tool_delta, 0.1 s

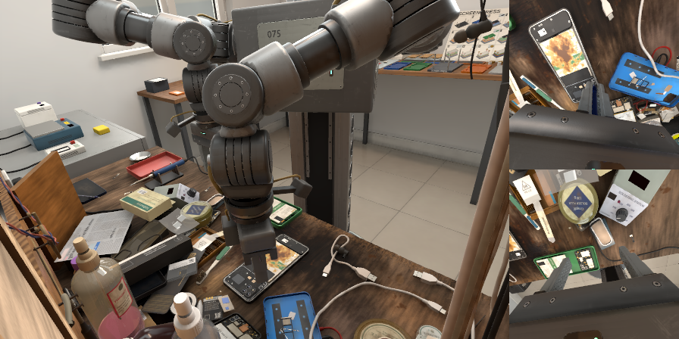R -120 333 636, 0 100 0, -69 0 73, 88. L -34 381 363, 1 100 0, 16 0 -99, 8. Base. Camera 425, -5 47 88, 99 11 0

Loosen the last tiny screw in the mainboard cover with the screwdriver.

R500500500 L500500500500500559492 B500500500
